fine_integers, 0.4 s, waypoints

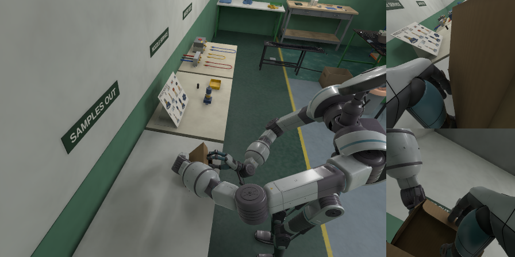R 621 8 131, 98 12 -17, 16 2 99, 52, tips 21 24 153, 29 96 155, 6 96 153. L 779 21 49, 4 -17 -98, -23 96 -17, 50, tips 23 -22 153, 29 -93 155, 6 -93 154. Base. Camera 603 927 1166, 11 -75 -65, -98 -19 6
62144,776,13127,12638,14274,12069,5159,2124,2407,15304,2934,9629,15487,587,9584,15350,77908,2150,4857,-3660,30871,-2688,5043,2277,-2237,15324,2943,-9334,15452,604,-9304,15434,0,0,0

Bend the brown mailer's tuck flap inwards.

60348,532,14832,14568,16436,10246,4796,2137,2347,15306,2934,9160,15392,569,9160,15419,77850,2144,4781,-3733,30858,-2658,4977,2433,-2336,15322,2942,-9335,15449,578,-9260,15428,4,-15,-4
